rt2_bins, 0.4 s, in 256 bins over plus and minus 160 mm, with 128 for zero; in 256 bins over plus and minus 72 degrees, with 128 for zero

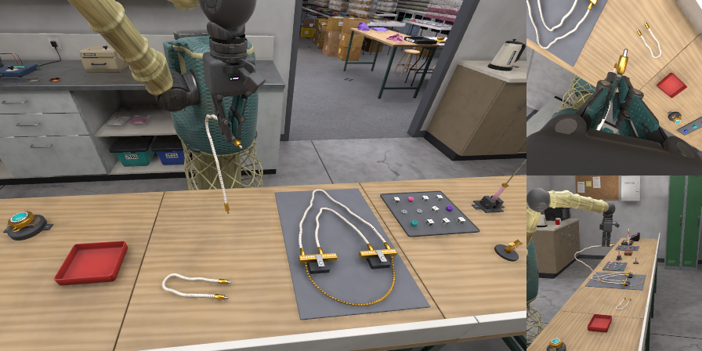R 673 -204 381, -10 0 -100, -4 -100 1, 7. Base. Camera 1123 -371 625, -69 39 -61, 47 88 2

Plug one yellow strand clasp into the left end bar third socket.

0 137 142 128 128 128 126 255 128 128 128
